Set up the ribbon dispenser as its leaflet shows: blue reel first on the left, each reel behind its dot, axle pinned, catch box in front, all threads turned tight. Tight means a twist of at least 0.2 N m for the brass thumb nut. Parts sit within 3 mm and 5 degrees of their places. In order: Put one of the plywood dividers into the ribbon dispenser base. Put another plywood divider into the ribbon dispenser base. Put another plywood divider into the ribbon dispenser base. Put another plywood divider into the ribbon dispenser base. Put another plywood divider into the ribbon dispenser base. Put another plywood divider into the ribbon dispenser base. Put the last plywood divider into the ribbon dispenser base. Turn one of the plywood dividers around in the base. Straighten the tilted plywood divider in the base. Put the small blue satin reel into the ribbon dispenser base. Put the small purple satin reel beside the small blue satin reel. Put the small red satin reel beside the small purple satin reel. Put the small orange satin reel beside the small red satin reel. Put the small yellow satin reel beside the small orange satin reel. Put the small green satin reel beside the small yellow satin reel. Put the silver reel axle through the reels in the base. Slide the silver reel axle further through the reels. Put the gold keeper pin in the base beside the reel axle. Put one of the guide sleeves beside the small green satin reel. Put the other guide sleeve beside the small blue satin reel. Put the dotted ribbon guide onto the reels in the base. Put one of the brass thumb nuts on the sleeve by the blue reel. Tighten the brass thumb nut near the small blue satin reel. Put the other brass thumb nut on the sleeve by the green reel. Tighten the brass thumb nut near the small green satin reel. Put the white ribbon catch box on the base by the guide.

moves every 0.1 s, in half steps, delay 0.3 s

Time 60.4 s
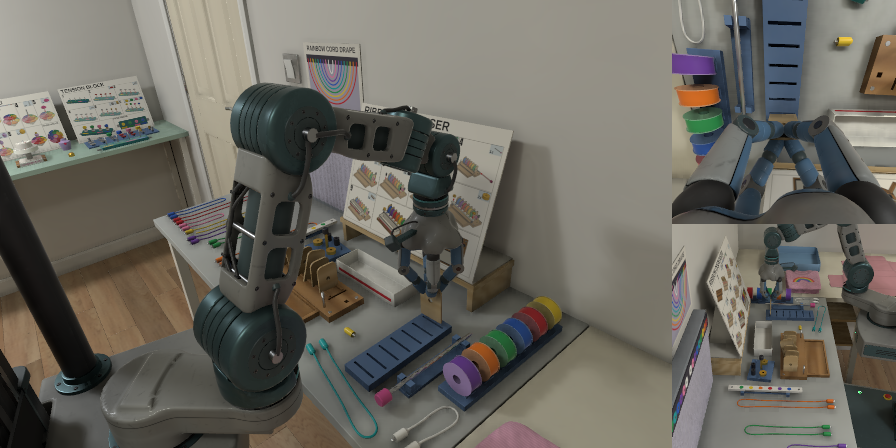C527 R530628421500600500499500600007t500487657i513500657m500513657r488500657e480536376

R405496556499410502500
R405498558499410502500
R407498557500412500500
R416496552500420500500
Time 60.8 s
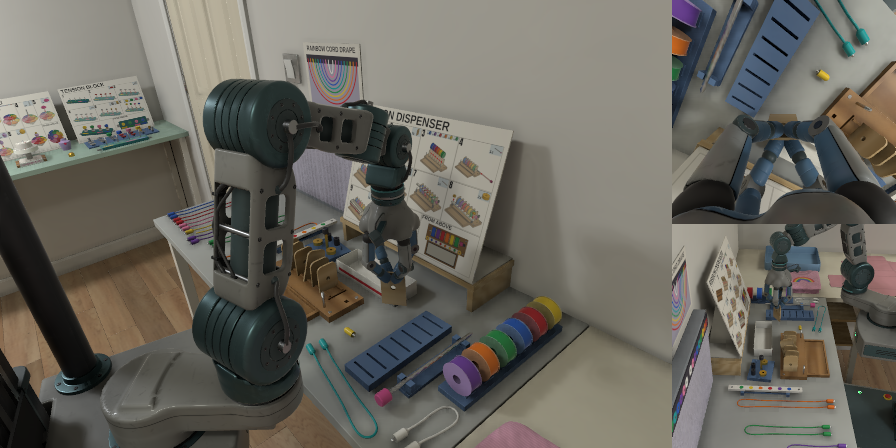C527 R512627432501600500441500581007t500487657i513500657m500513657r488500657e473535377

R426500543500430500500
R448512531500452500500
R472520516500472500500
R489516506
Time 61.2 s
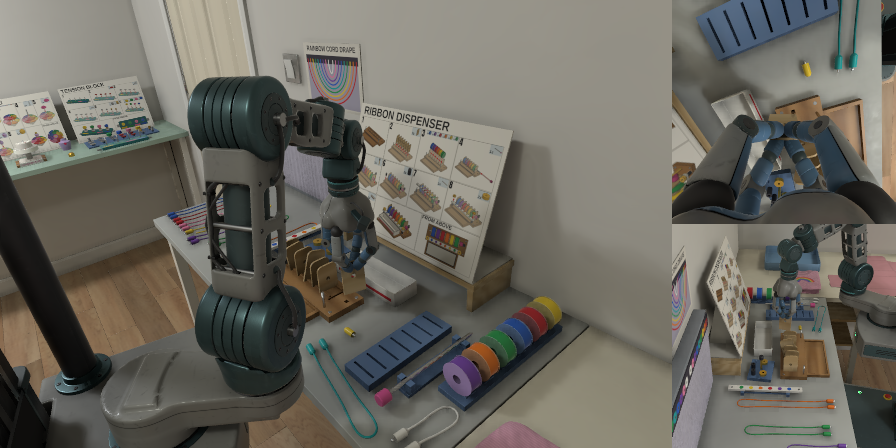C527 R493627444500600500405500532007t500487657i513500657m500513657r488500657e469534381

hold
hold
hold
hold
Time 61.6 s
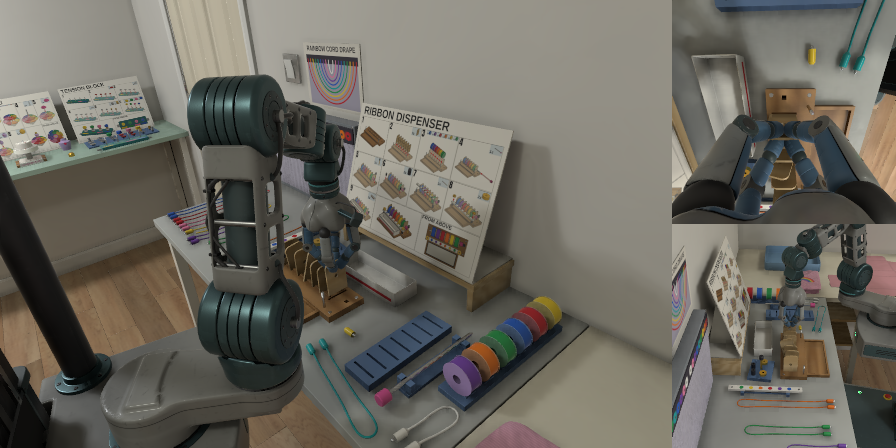C527 R487630447501600500401501514007t500487657i513500657m500513657r488500657e468535384

R500504500501498503500
R498512499498498504500
R500516500
R500518500
R500518500
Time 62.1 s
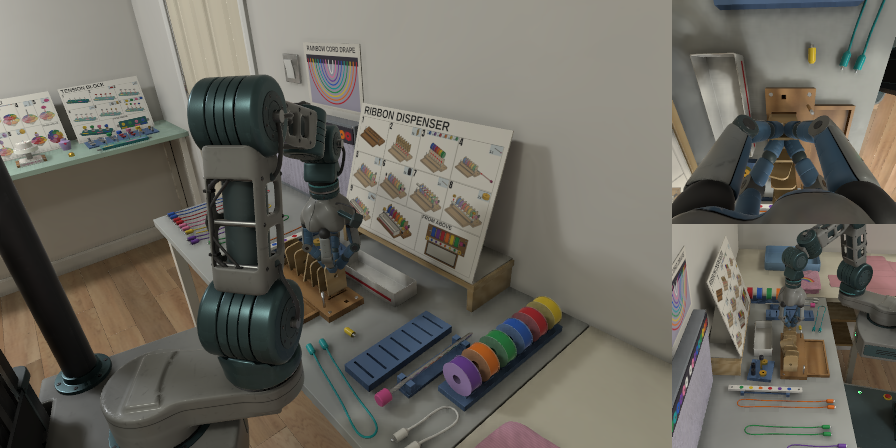C527 R487631447499600500401499514007t500487657i513500657m500513657r488500657e469535384

R500518500
hold
R499504497
Rt500506497i488500493
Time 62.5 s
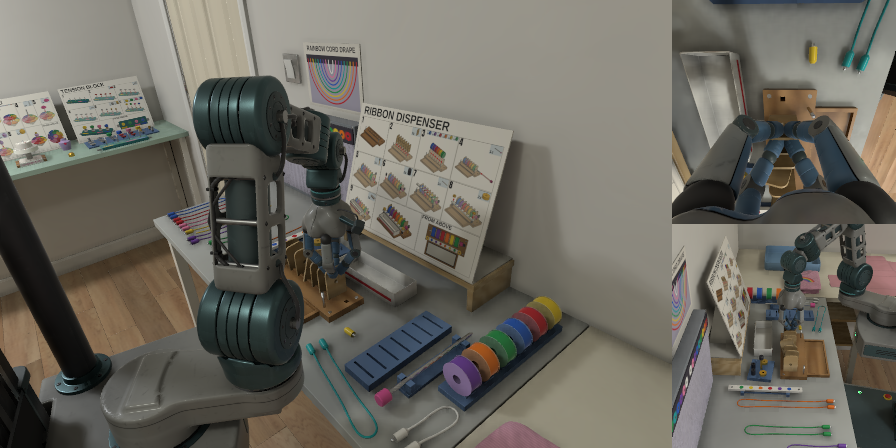C527 R487634447499600499401499514007t500487657i513500657m500513657r488500657e469536386

R500500500
hold
hold
Rt500504498i491500495m500492496r509500495
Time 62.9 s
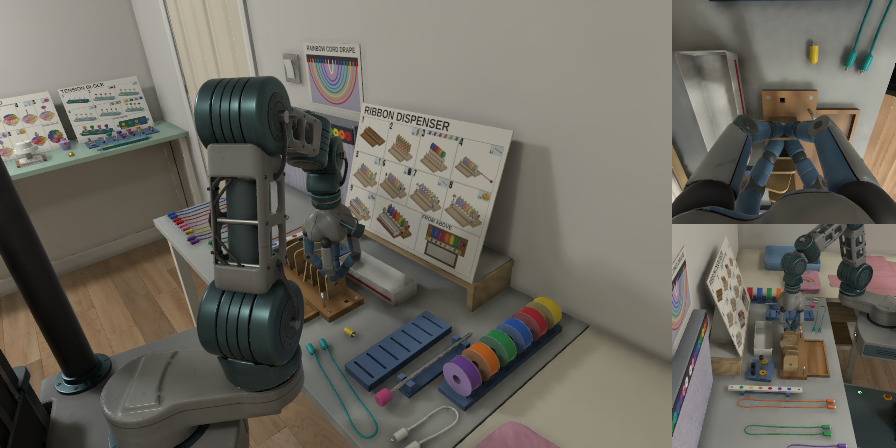C527 R487635447499600499401499514007t500487657i513500657m500513657r488500657e469536386

Rt500501500i497500499m500497499r503500499
Rt500499500i501500500m500501500r499500500
Rt500497500i503500500m500503500r497500500
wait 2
R500496500
R500478500
R500460500500504500500t500495500i505500500m500505500r493500500
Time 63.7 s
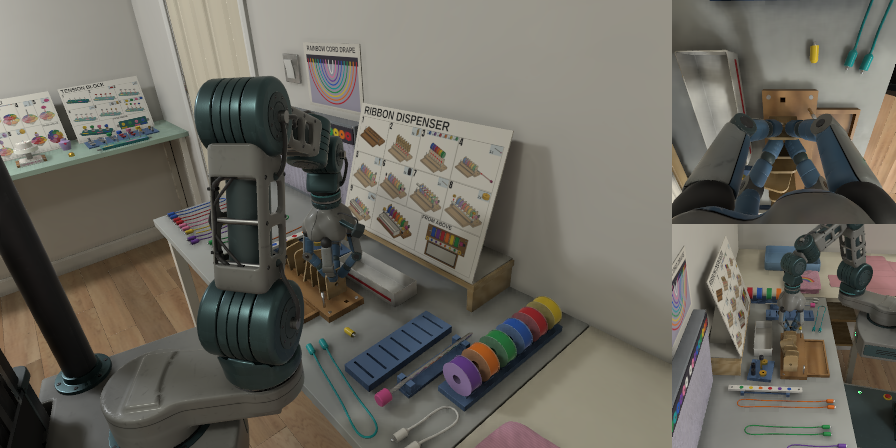C527 R487635447499600499401499514013t500483657i516500657m500516657r485500657e469536386

R495458502501524503500t500494500i506500500m500506500
R492468510503550503500t500495500
R488484514502572505500
R485496515503586508500
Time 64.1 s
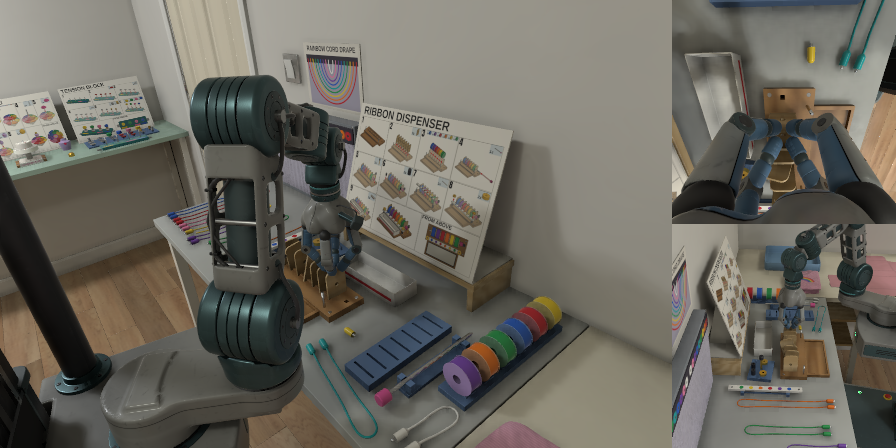C527 R487629447498600500402498520020t500480657i519500657m500519657r481500657e468535383

R483502515503592508500
R483502515503594508500m500501500
R482500516504594506500e500500496
R483500515504594506500
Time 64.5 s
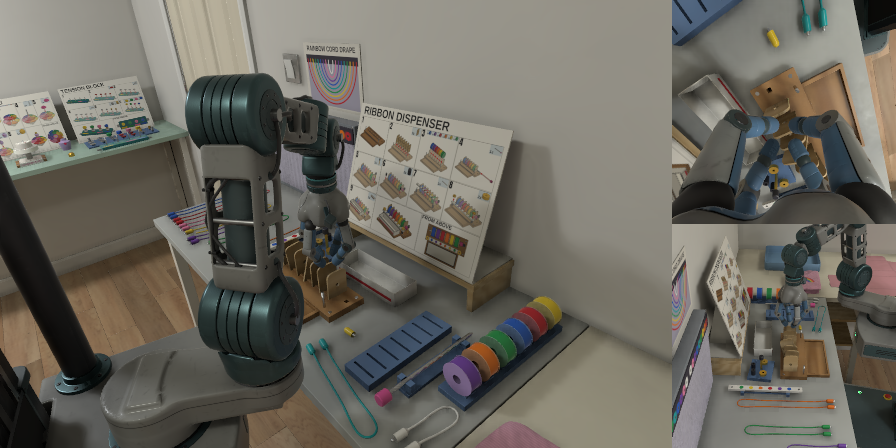C527 R484627450496600504430494571025t500478657i522500657m500522657r478500657e468534383

R485500515504594506500
R482502516503592508500
R482502516505592509500
R484500513506594507500
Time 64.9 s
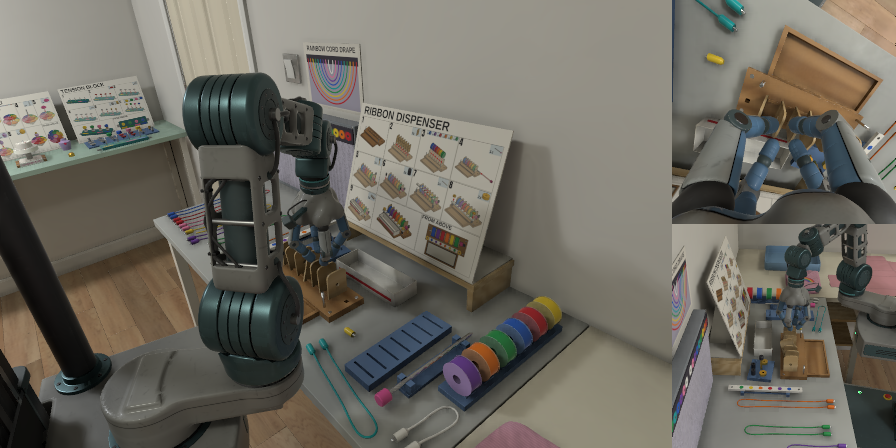C527 R480627453496599509491490599026t500478657i522500657m500522657r478500657e467534383

R482500516504594506500
R482502518503594508500
R484500517503594508500
R483500515504592506500
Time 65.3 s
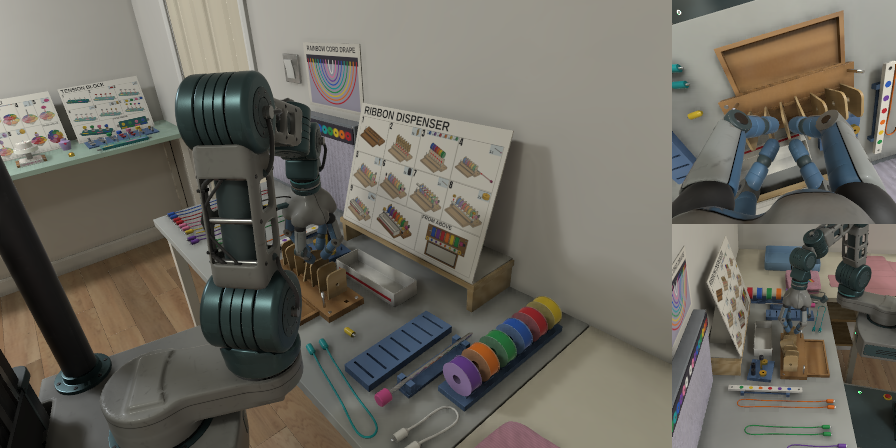C527 R476628457500599514555488582026t500478657i522500657m500522657r478500657e464533383

R482500516504592506500
R482500516504588506500
R486500512502574505500
R490500509503556503500
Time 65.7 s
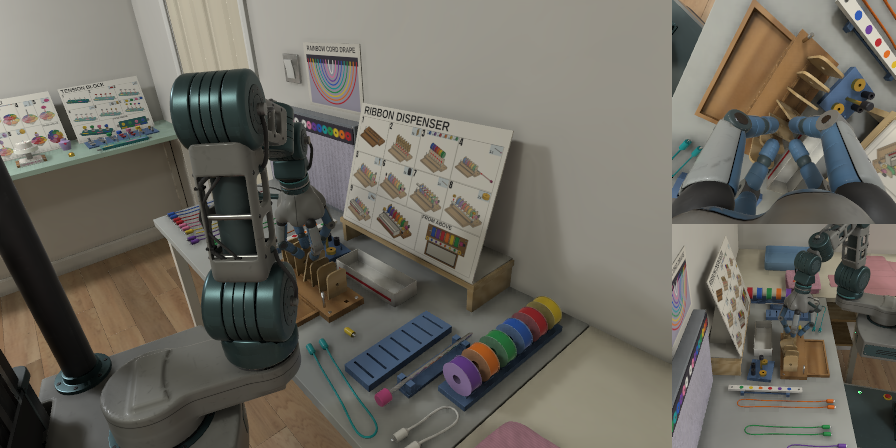C527 R473628461505599515595491529026t500478657i522500657m500522657r478500657e462533386

R495500507502532501500
hold
R500500500
hold
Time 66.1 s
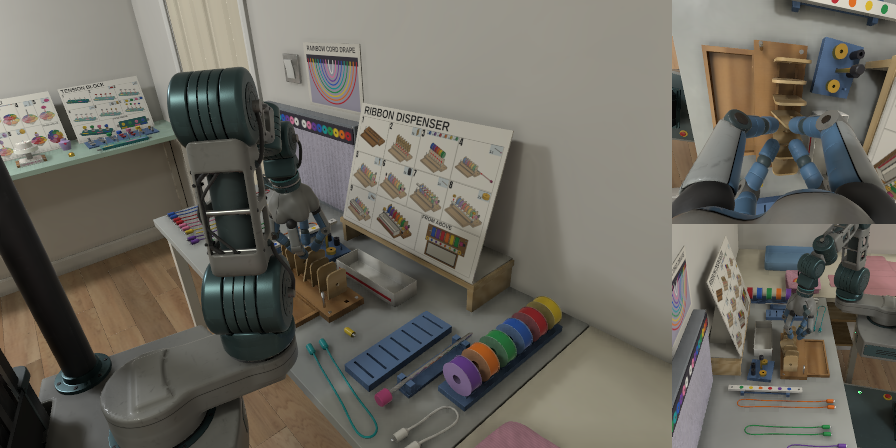C527 R471628463509599513599493487026t500478657i522500657m500522657r478500657e460533388

hold
R492490510
R484484524
R471494544
R462508560497502501500
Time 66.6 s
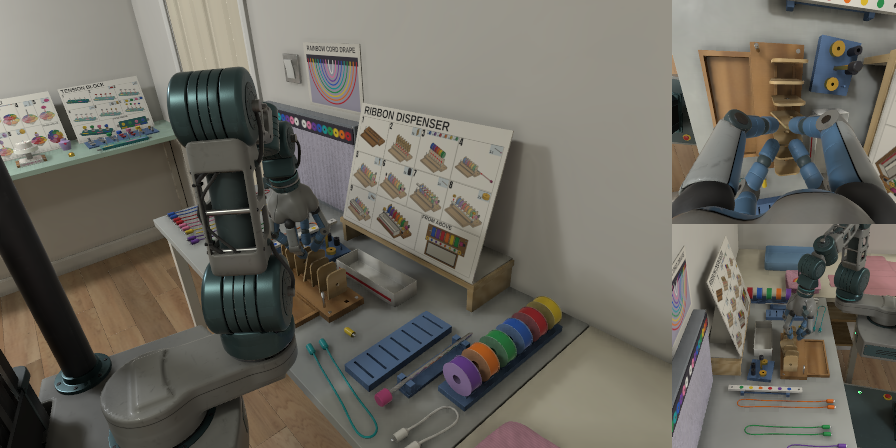C527 R470627463509599514599493487026t500478657i522500657m500522657r478500657e460533389

R464512556
R472508542500502500500
R485502520
hold
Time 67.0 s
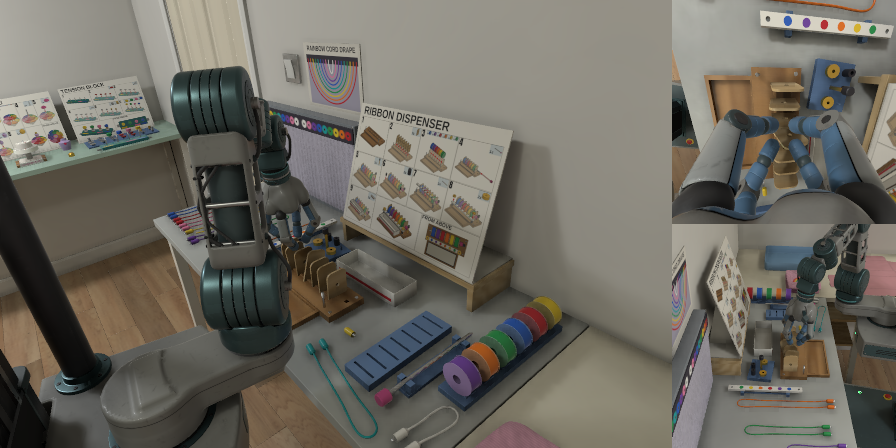C527 R463627474509599512599493486026t500478657i522500657m500522657r478500657e457534400

R502500501
hold
hold
hold
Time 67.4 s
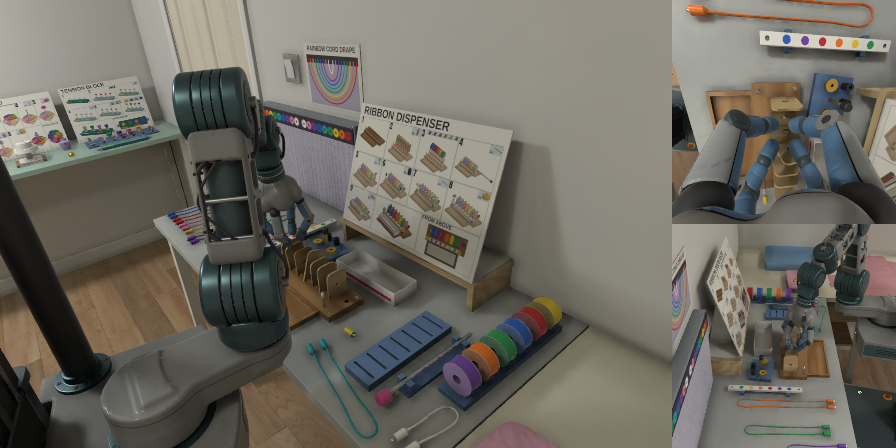C527 R462628477509599512599493486026t500478657i522500657m500522657r478500657e456535402

R502512501498502499500
R501526503497502501500
R502532505497502501500
R502528505497502501500
R501516503
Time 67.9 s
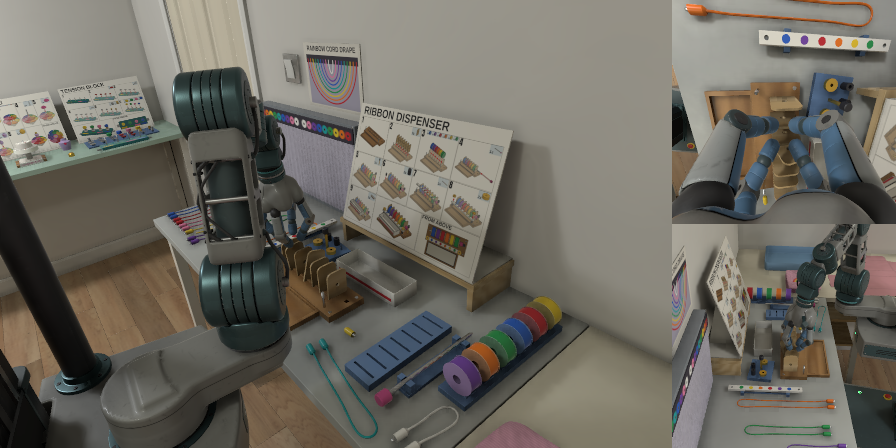C527 R462629477509599512599493485026t500478657i522500657m500522657r478500657e456535404

hold
hold
Rt500504500i496500500m500496500r505500500
hold
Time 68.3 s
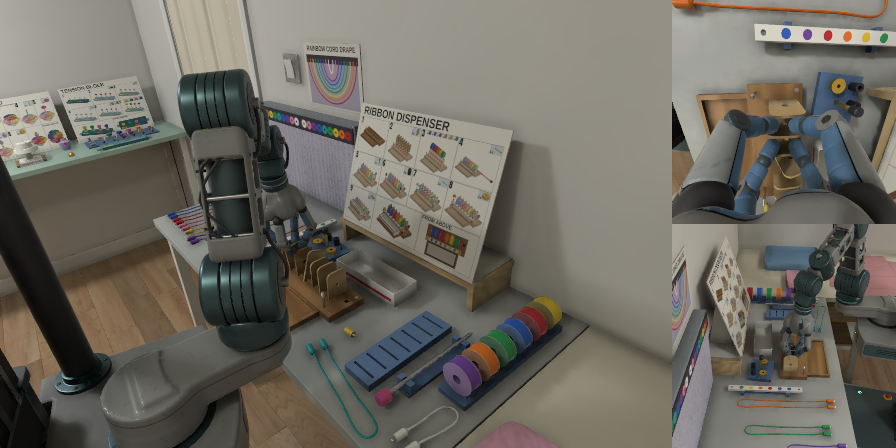C527 R462634478509599510599493484026t500478657i522500657m500522657r478500657e456536407

Ri496500500r505500500
R500500500t500504500i496500500m500496500r505500500
Rt500504501i496500501m500496501r505500500
Ri496500501r505500500
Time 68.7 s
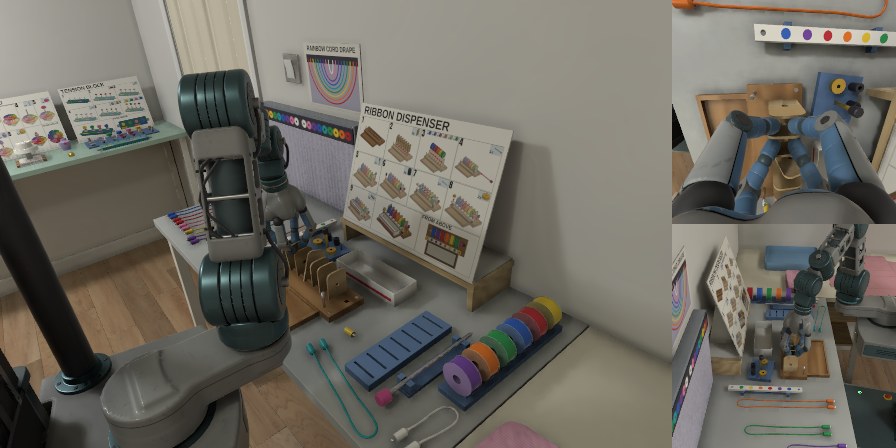C527 R462634478508599510599493484020t500481657i519500657m500520657r481500658e456536407

Rt500504500i495500500m500495500r505500500
Rt500501500i494500500m500494500r500500499
Ri499500499m500494499r500500499
Rt500503498i495500497m500497498r505500497
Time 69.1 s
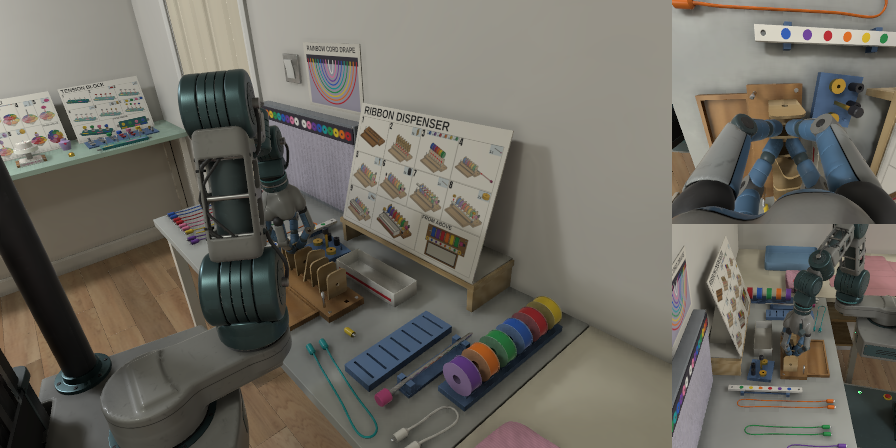C527 R462634478508599510599493484012t500485658i516500658m500516658r486500658e456536407

Rt500506497i491500495m500493496r511500496
Rt500509496i486500493m500489493r515500494
Rt500508496i486500493m500488493
hold
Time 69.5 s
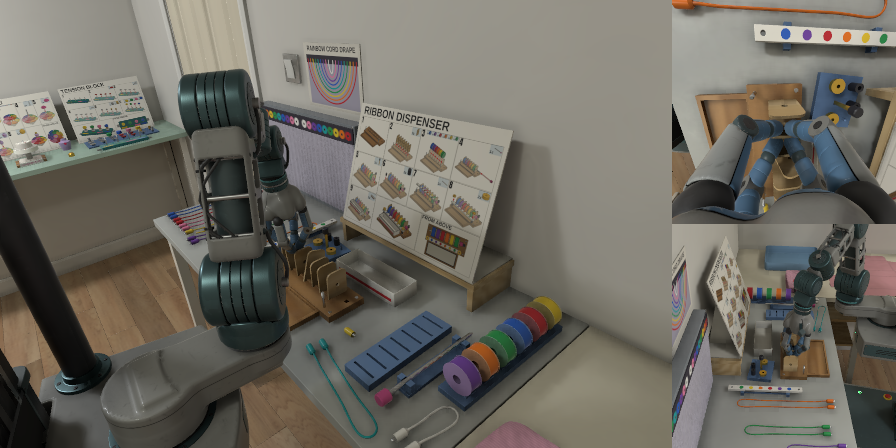C527 R462634478509599510599493484009t500486657i514500658m500514658r486500657e456536407

Rr512500493
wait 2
R499482493
R495464485
R490452472
R490448468
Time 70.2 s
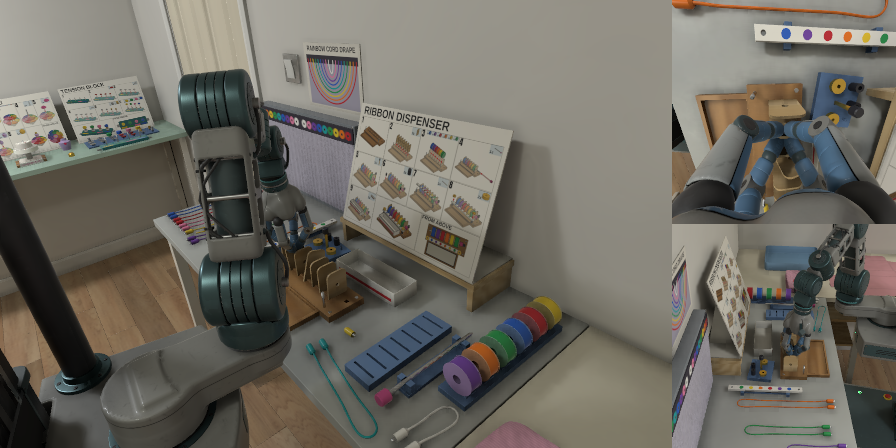C527 R462634477508599510599493484007t500487657i513500658m500512657r488500657e456536406

R495426476
R503410488498496499500
R509428495498470499500
R513462495497442497500
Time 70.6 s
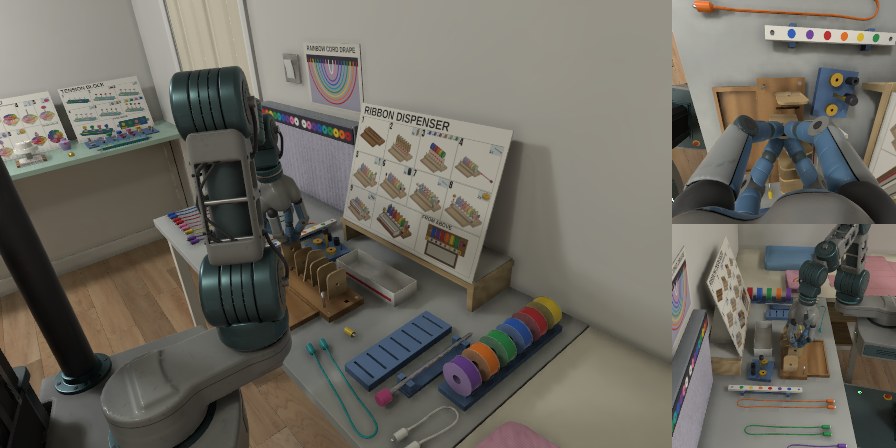C527 R460623472509599510599493484007t500487657i513500658m500512657r488500657e456533396

R515486495495422496500
R510494496495414496500
R510496498496412494500
R510498496496412494500
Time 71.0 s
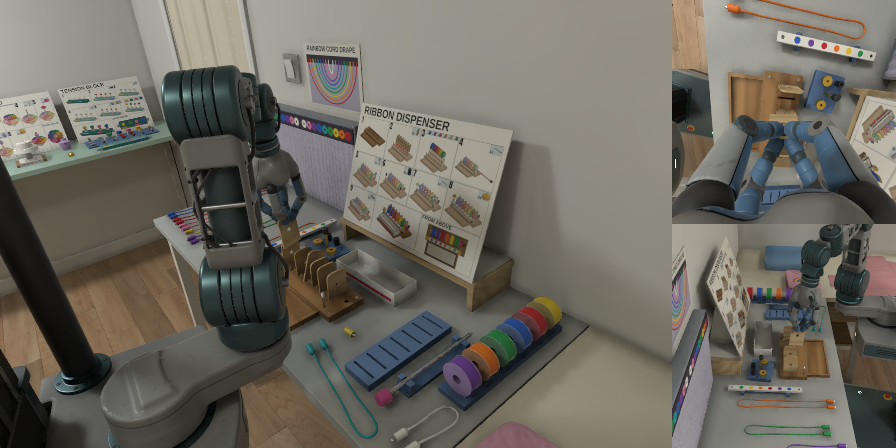C527 R462611471507599512599492512007t500487657i513500658m500512657r488500657e457533392

R510498496495410496500
R510500496495410496500
R512500496496412494500
R510500496496412494500
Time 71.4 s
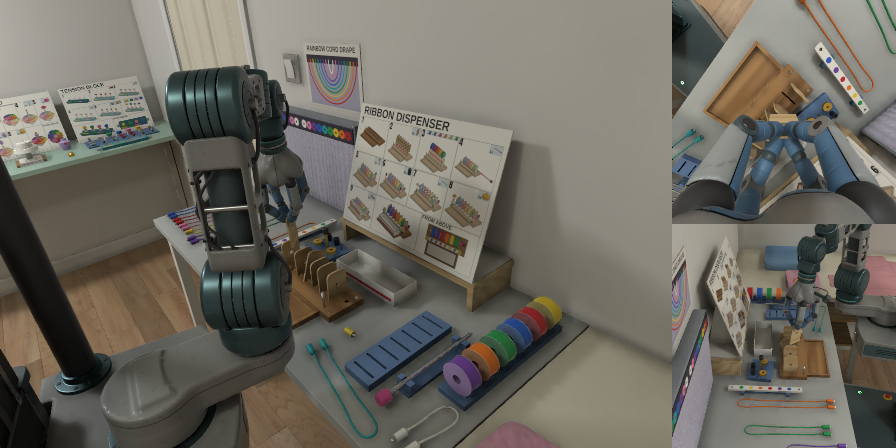C527 R464610470503599511571490569007t500487657i513500658m500512657r488500657e459533391

R510500496497412497500
R513502495497412497500
R513504495496410494500
R510502496496410494500
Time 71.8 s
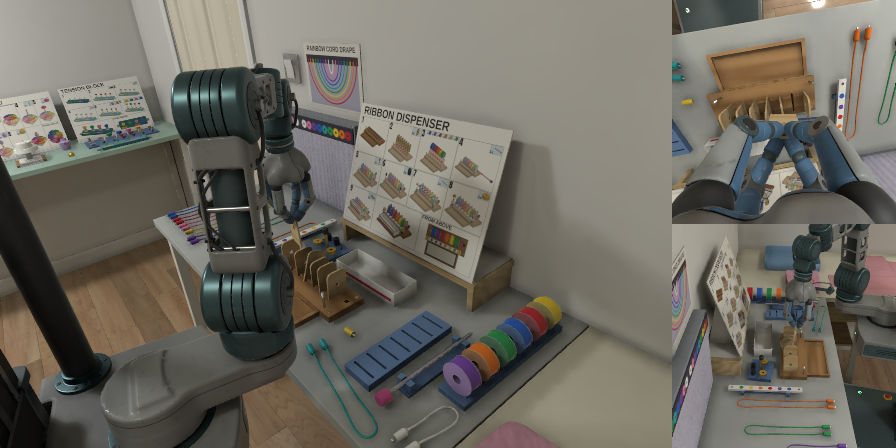C527 R466610469499600509514491599007t500487657i513500658m500512657r488500657e461533392

R508502497496412494500
R510504496496412494500
R510506498496412494500
R508506497496412494500i487499493r512499494
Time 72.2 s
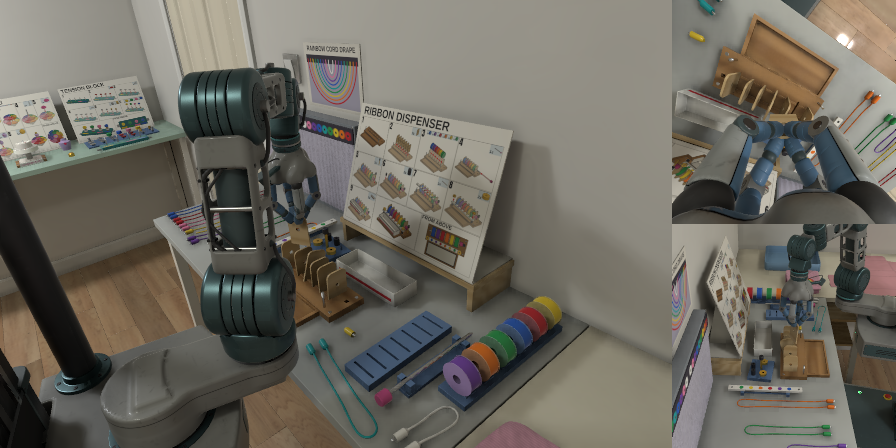C527 R469611468497600505452494587007t500487657i513500658m500512657r488500657e463534393

R509510495495416496500i487499493r512499494
R511522494497426497500i487499493r512499494
R510554496499454497500i487499493m499489494r512499493e510512506
R508580497i487499493m499489494r512499493
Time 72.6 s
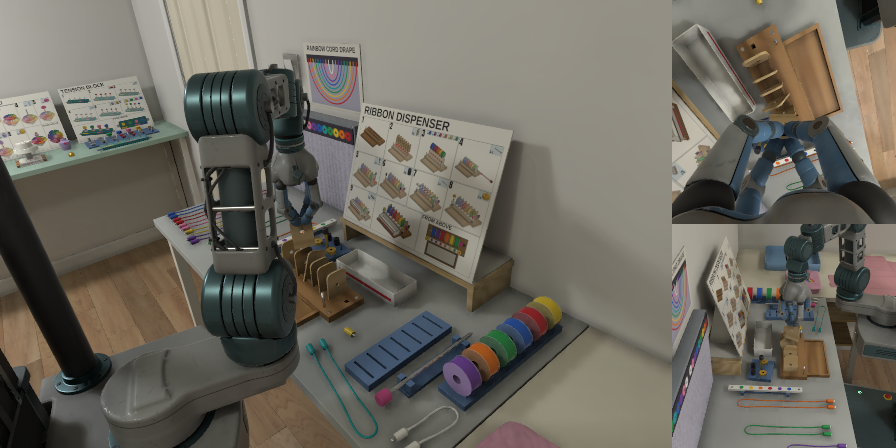C527 R471612467499600501409498541007t500487657i513500657m500512657r488500657e463535395

R504578495i487499493m499489494r512499493
R501556498i487499493m499489494r512499494
R500528500i487499493m499489494r512499494
Ri487498493m499489494r512498494
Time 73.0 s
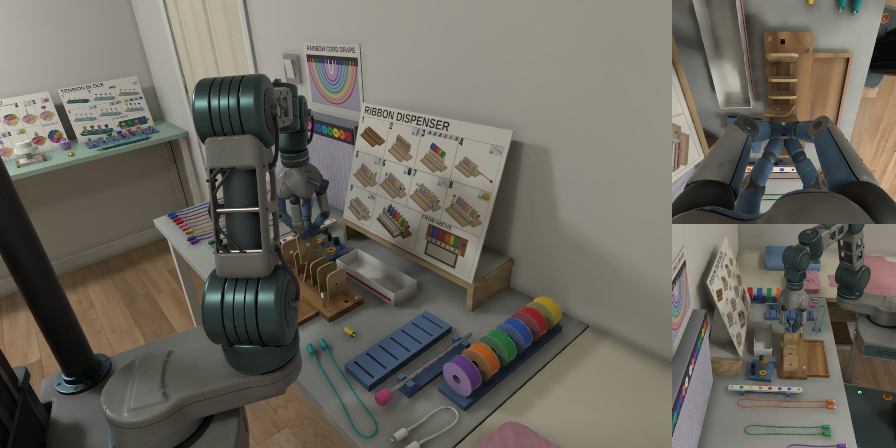C527 R473624466500600500401500515007t500487657i513500657m500512657r488500657e465537398

R500500500i487498493m499489494r512498494
Ri487498493m499489494r512498494
Ri487498493m499489494r512498494
Ri487498493m499489494r512498494
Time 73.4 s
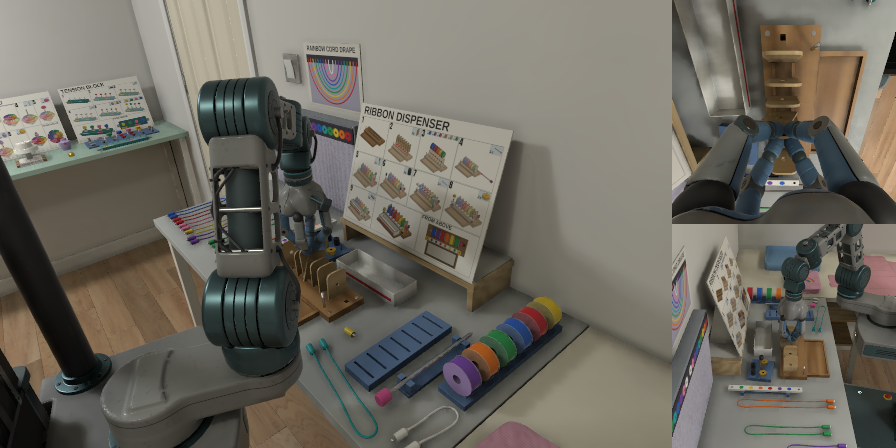C527 R473630466500600500401500515006t500487657i513500657m500512657r488500657e465538399

Ri487498493m499489494r512498494
Ri487498493m499489494r512498494
R500500500500498500500i487498493m499489494r512498494
Ri487498493m499489494r512498494
Ri487498493m499489494r512498494
R499490502i487498493m499489494r512498494
R496474505i487498493m499489494r512498494
R494458508i487498493m499489494r512498494
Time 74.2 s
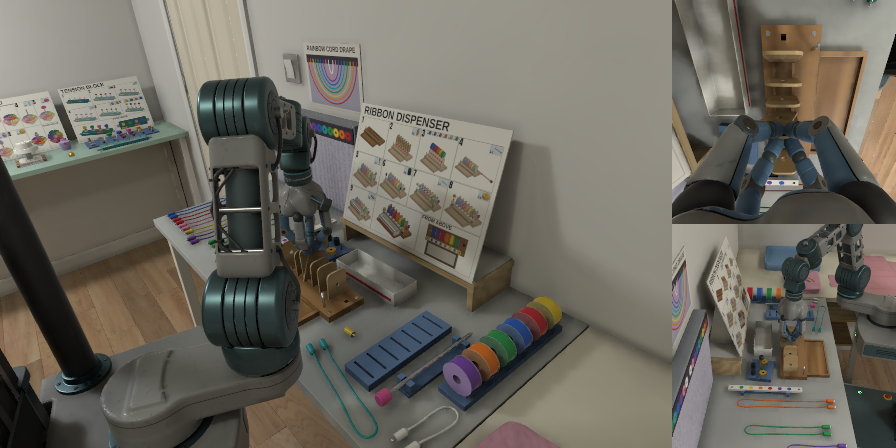C527 R473630466500600500401500514007t500487657i513500657m500512657r488500657e465538399

R494444508i487498493m499489494r512498494
R486438518i487498493m499489494r512498494
R474438532i487498493m499489494r512498494
R465464548i487498493m499489494r512498494
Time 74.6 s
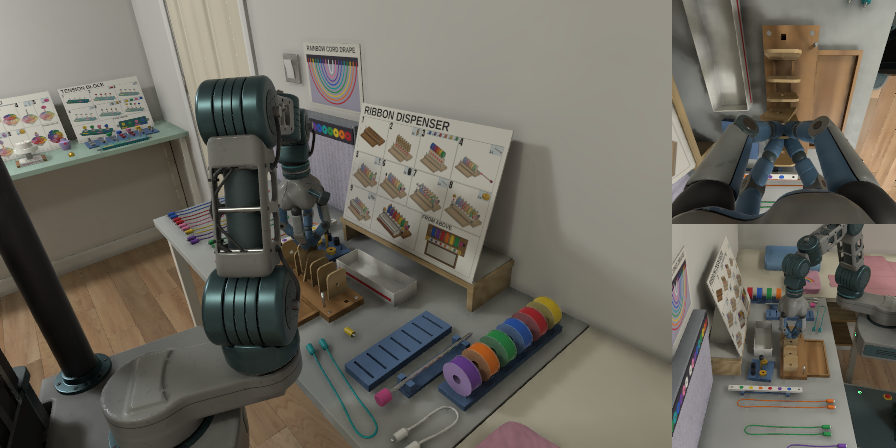C527 R472623467500600500401500514007t500487657i513500657m500512657r488500657e465537398

R461504553i487498493m499489494r512498493
R469544543i487498493m499489494r512498493
R485568522i487498493m499489494r512498493
R496570505i487498493m499489494r512498494
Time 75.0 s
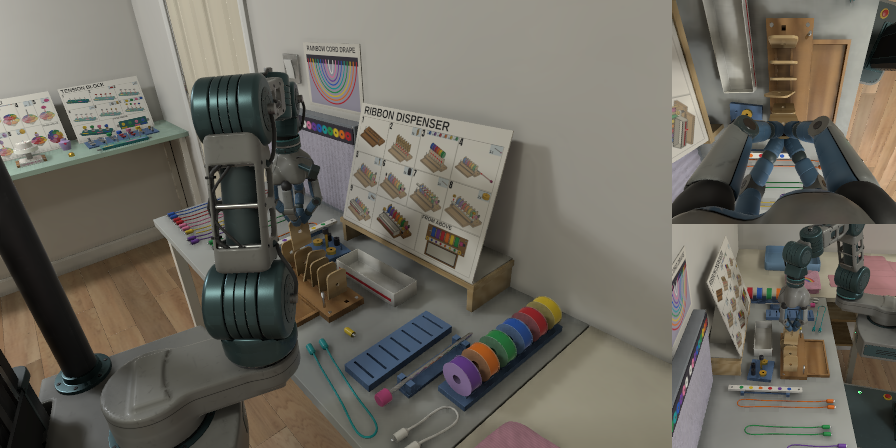C527 R466614475500600500401500514007t500487657i513500657m500513657r488500657e462538405

R501556498i487498493m499489494r512498494
R501536498i487498493m499489494r512498494
R500516500i487498493m499489494r512498494
Ri487498493m499489494r512498494
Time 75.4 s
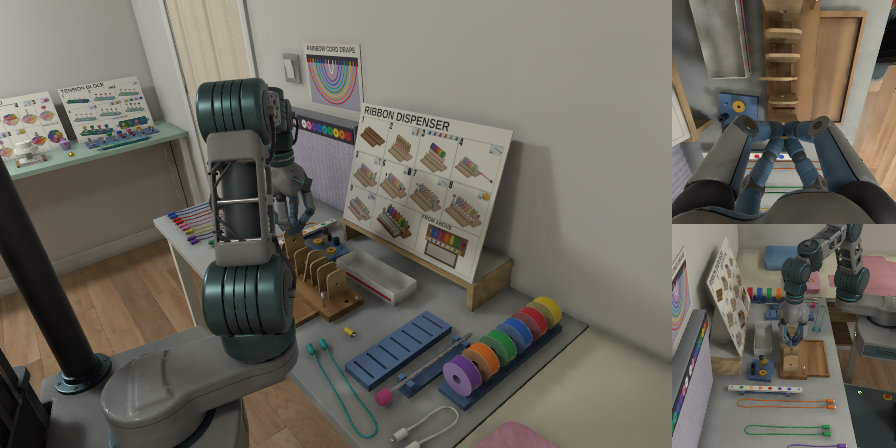C527 R463627479500600500401500514006t500487657i513500657m500512657r488500657e461540410

Ri487498493m499489494r512498494
Ri488498493m499490494r512498494
Ri488498493m499490494r512498494
Ri488498494m499489495r512498494
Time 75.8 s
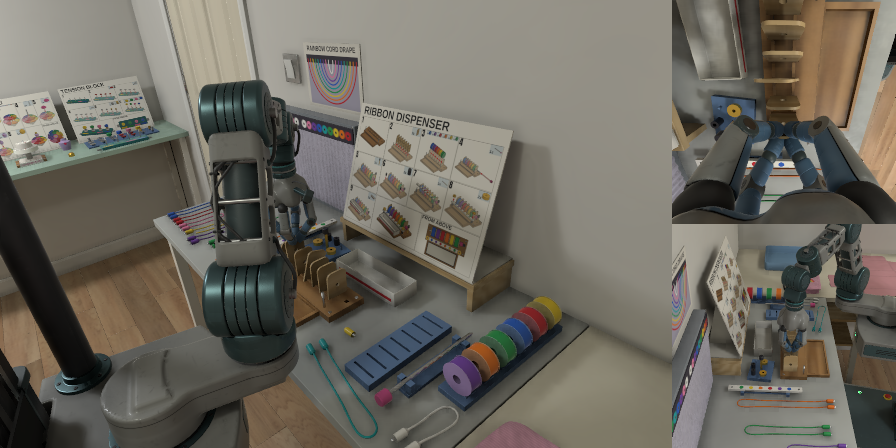C527 R463630479500600500401500514007t500487657i513500657m500512657r488500657e461540411

Ri488498494m499489495r512498494
Ri488498494m499489495r512498494
Ri488498494m499489495r512498494
R503504499i487498494m499489494r512498494
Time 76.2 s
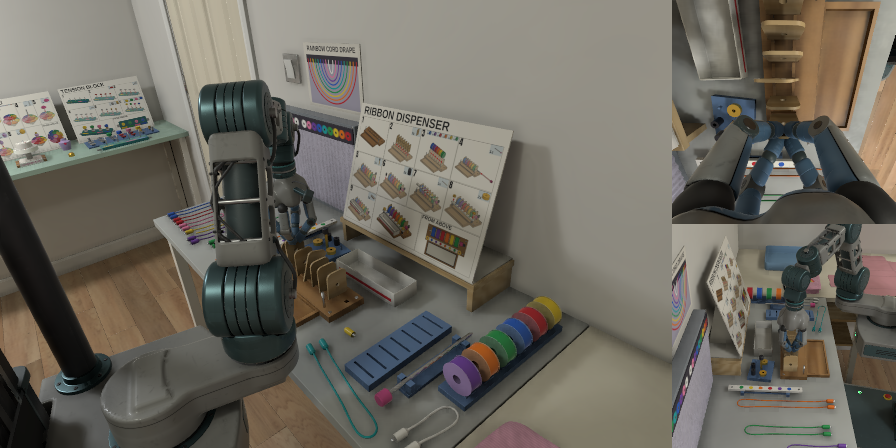C527 R463630479500600500401500514007t500487657i513500657m500513657r488500657e461540410

R503510499497498501500i488498494m499489494r512498494
R502514501i488498494m499489494r512498494
R499516502i488498493m499489494r512498494
R500518500i488498493m499489494r512498494
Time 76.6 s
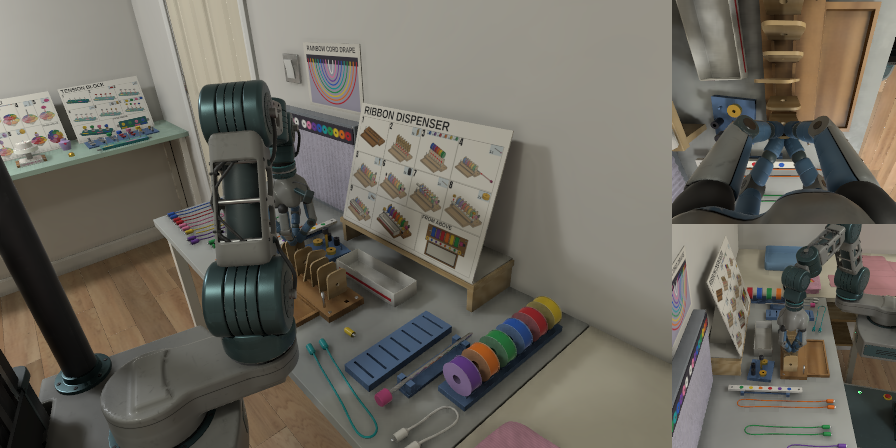C527 R464631479500600499401500514007t500487657i513500658m500513657r488500657e462541411

R501518498i488498493m499490494r512498493
R500512500i488498493m499490494r512498493
Ri488498494m499490494r512498494
Ri488498494m499490495r512498494
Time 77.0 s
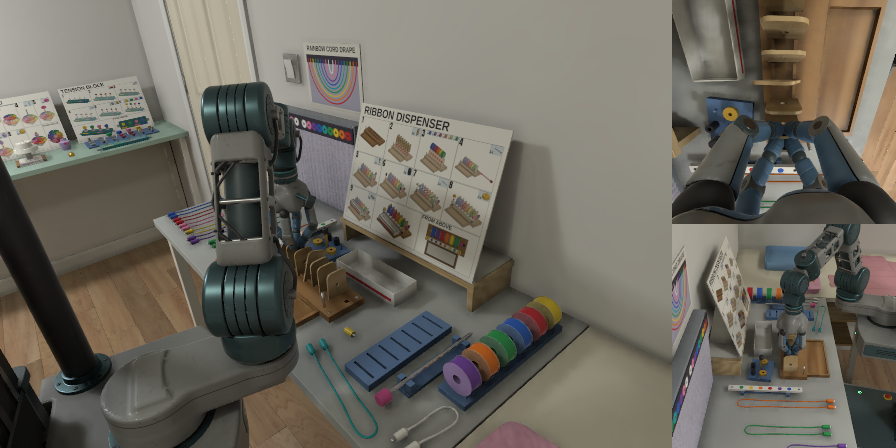C527 R464634479499600499401500513007t500487657i513500657m500512657r488500657e462542413

Ri488498494m499490495r512498494
Ri488498494m499490495r512498494
Rt500503498i494499497m499495497r506499497
Rt500499500i499500500m500500499r500500499
Rt500498500i502500500m500502500r498500500
Rt500497500i504500500m500503500r497500500
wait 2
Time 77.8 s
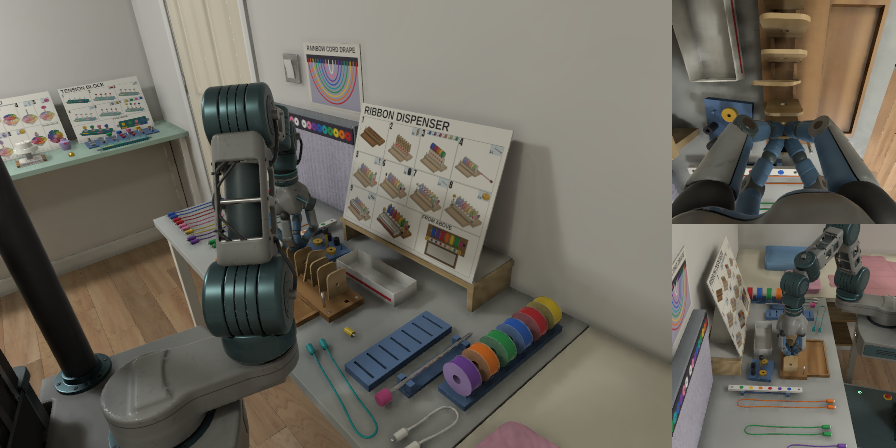C527 R463635479500600499401500513010t500485657i514500658m500514657r486500657e462542413

R500488500m500501500r499500500
R500468500r498500500
R512456492498500506500t500495500i505500500m500506500r493500500
R534460480493500517500
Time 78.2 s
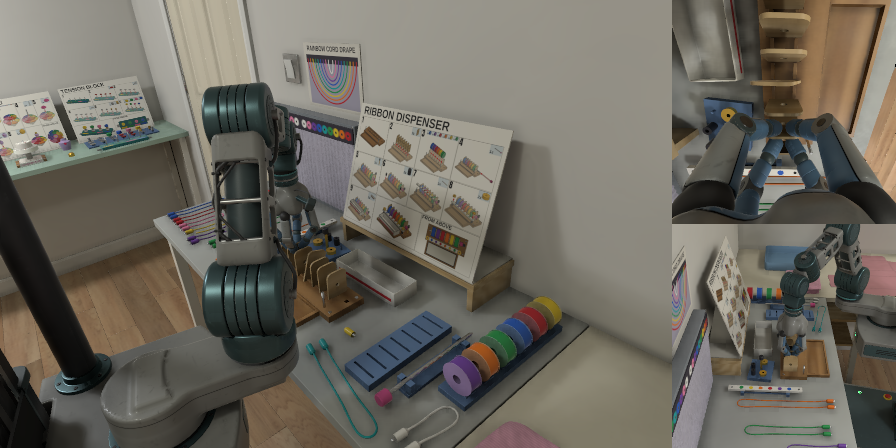C527 R463634479500600499401500513014t500483657i517500657m500516657r484500657e462542412

R559472466489502528500t500495501i505500500
R574484457485502535500m500503501
R569498459486500533500
R547514470491500522500
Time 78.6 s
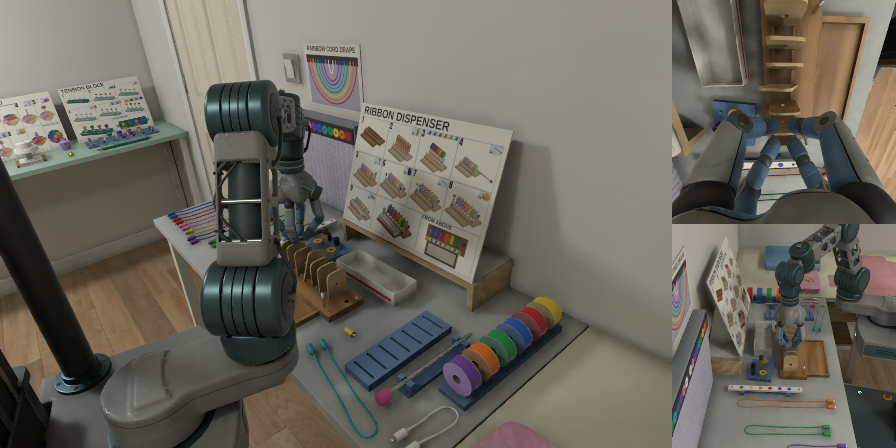C527 R469626475489599495401490514023t500479657i521500657m500521657r478500657e467541410

R522520483495500513500
hold
hold
hold
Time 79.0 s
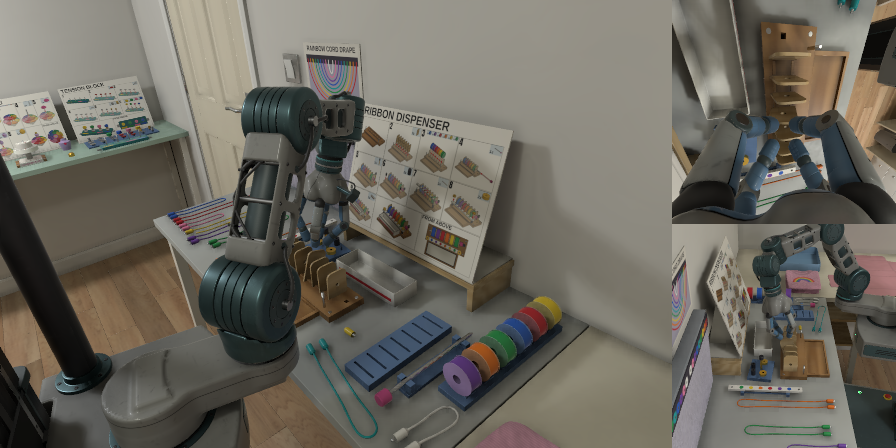C527 R479627469473596488404475515026t500477658i523500657m500523658r477500657e478545413

hold
hold
R496512498
R494524498500498500500
R493530495
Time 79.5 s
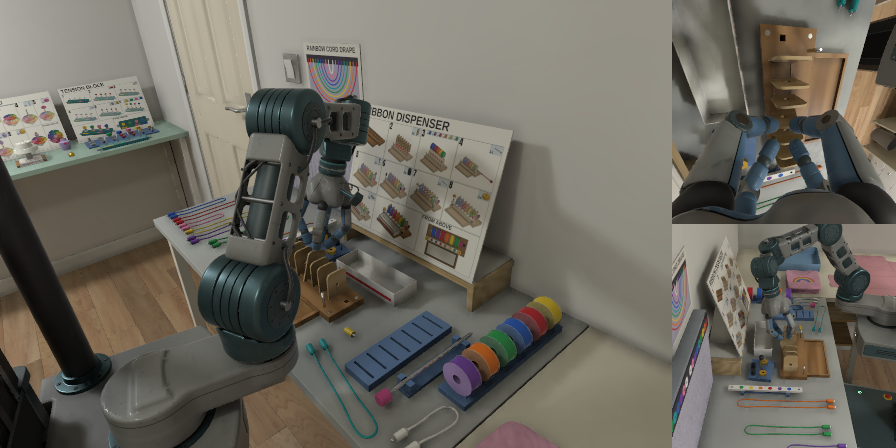C527 R479628469473595488405475516026t500477658i523500657m500523658r477500657e478545414

R493528495500498500500
R495516496
R498506499
hold
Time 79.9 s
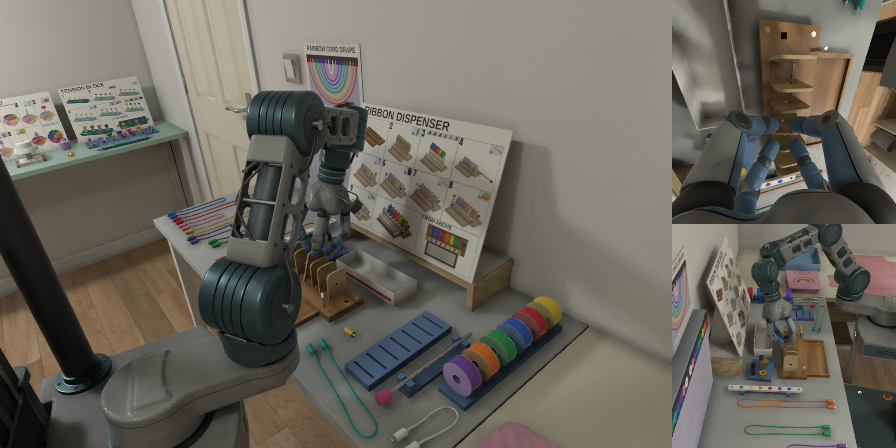C527 R478633468473595487404474514026t500477658i523500657m500523658r477500657e478546413

Rt500506500i495500500m500494500r505500500
hold
Rt500506500i495500500m500494500r505500500
Rt500506500i495500500m500494500r505500500
Rt500506500i495500500m500494500r505500500
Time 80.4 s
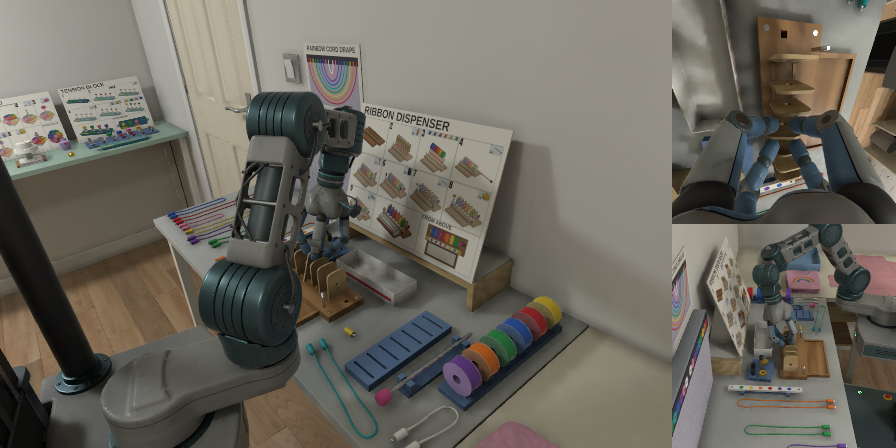C527 R478634468473595487404474514022t500480658i521500657m500521658r479500658e478546413

Rt500506500i495500500m500494500r505500500
Rt500501499i495500500m500499499r505500500
R500500500t500502498i499500499m500497498r502500499
Rt500506497i495500497m500492496r506500497
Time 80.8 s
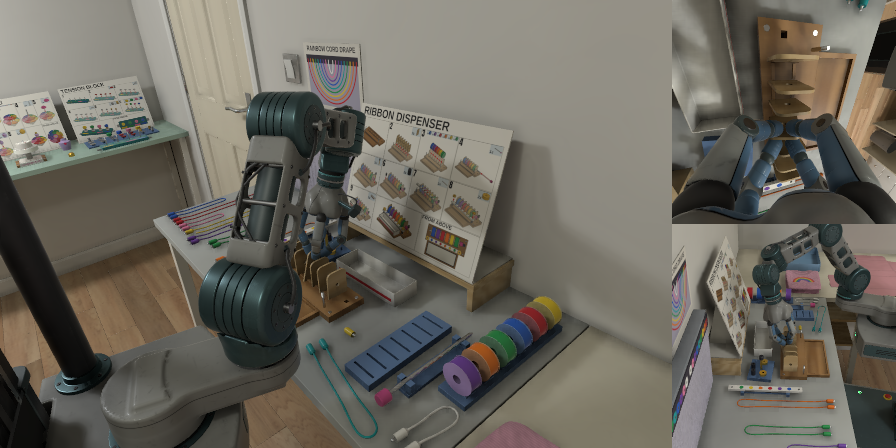C527 R478634468473595487404474514010t500486658i515500658m500515659r485500658e478546413

Rt500509496i491500495m500487494r510500494
Rt500511496i488500494m500485493r513500493
Rt500510495
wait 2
R500480500
R498464499502500496500
R486470496510500480500
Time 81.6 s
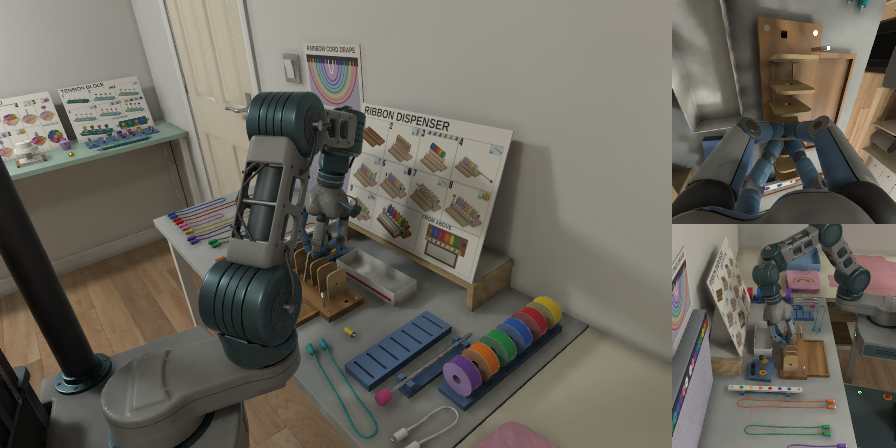C527 R478634468473595487404475514006t500488658i512500657m500513658r487500657e478546413

R475486492516502466500e437458433
R473496487516504461500
R480504490514502467500
R492504494508500480500
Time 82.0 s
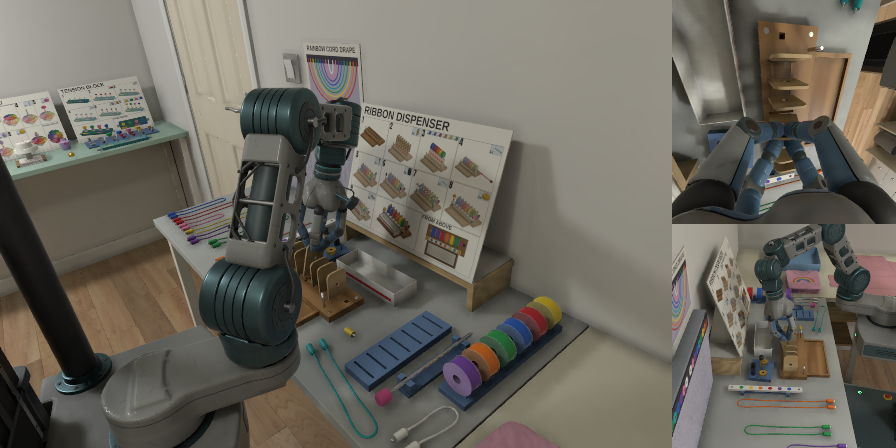C527 R476630468481598492403482514006t500488658i512500657m500513658r487500657e472541406

hold
hold
hold
hold
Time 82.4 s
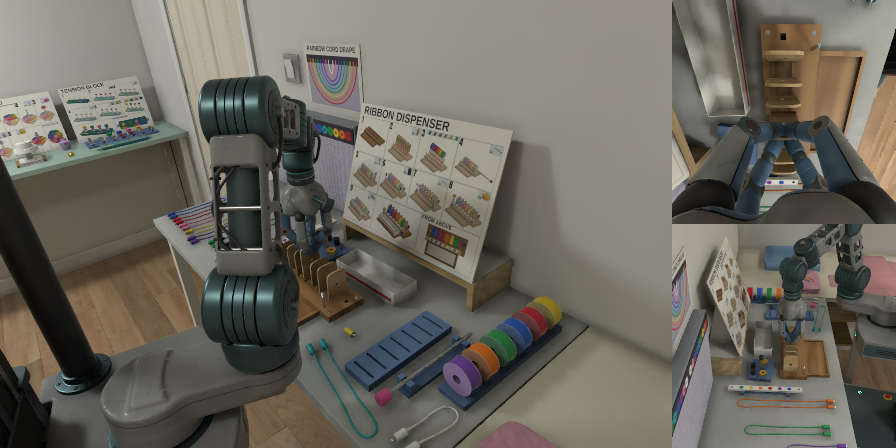C527 R473630466499600500401499514006t500488658i512500657m500513658r487500657e465537399

R501508498500502500500
R501514498499504502500
R500518500
R500518500
